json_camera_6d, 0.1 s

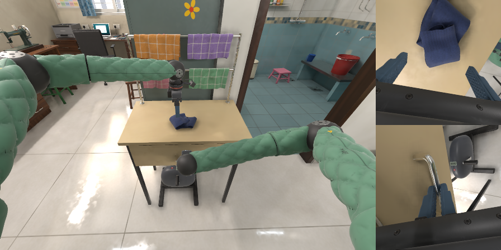R -7 193 823, -2 16 99, 3 99 -16, 10. L -57 -88 828, 0 77 63, 8 63 -77, 109. Base. Head 0 39. Camera 1362, 0 -77 -64
{"right": {"position": [-0.007, 0.193, 0.823], "rotation": [0.999, -0.023, 0.024, 0.026, 0.987, -0.158], "gripper": 0.010}, "left": {"position": [-0.057, -0.088, 0.828], "rotation": [0.997, -0.049, 0.059, 0.077, 0.633, -0.770], "gripper": 0.109}, "base": [0.000, 0.000, 0.000], "head": [0.002, 0.680]}

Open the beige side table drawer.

{"right": {"position": [-0.006, 0.201, 0.814], "rotation": [1.000, -0.016, 0.026, 0.020, 0.987, -0.161], "gripper": 0.007}, "left": {"position": [-0.057, -0.088, 0.827], "rotation": [0.997, -0.049, 0.059, 0.077, 0.633, -0.770], "gripper": 0.109}, "base": [0.000, 0.000, 0.000], "head": [0.002, 0.680]}
